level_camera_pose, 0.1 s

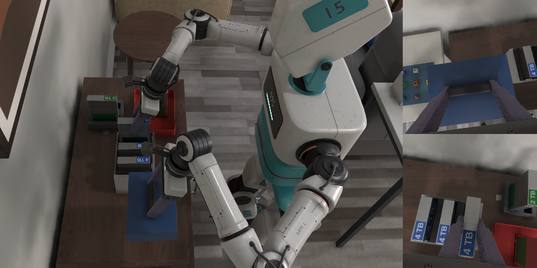R -125 1003 764, -36 93 -3, -7 0 100, 26. L -42 923 465, -35 94 -3, -7 0 100, 79. Base. Camera 1206, 7 80 59, 100 -9 0
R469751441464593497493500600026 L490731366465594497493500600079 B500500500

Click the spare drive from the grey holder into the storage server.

R469758441464593497493500600000 L490731366465594497493500600069
